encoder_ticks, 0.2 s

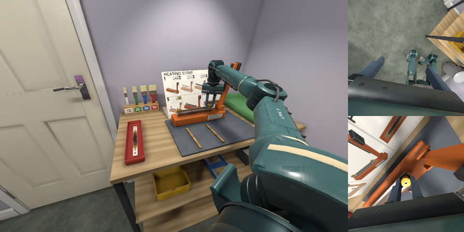R joints 112 71 -101 49 -91 102 -144, 426 -646 103, 0 0 -100, -85 -53 0, 23. L joints -6 125 36 119 -46 94 -136, 309 279 220, 0 0 -100, 0 -100 0, 110. Torso joints 250. Base. Head -42 29. Camera 97 -61 384, 65 -58 -49, -67 -74 0
3326,2857,902,2611,1010,3212,408,23,1983,3473,2461,3399,1528,3121,500,110,250,0,0,2048,1568,2383

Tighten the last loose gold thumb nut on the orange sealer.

3356,2854,852,2612,1030,3202,705,17,1983,3473,2462,3398,1529,3122,500,110,250,0,0,2048,1569,2383
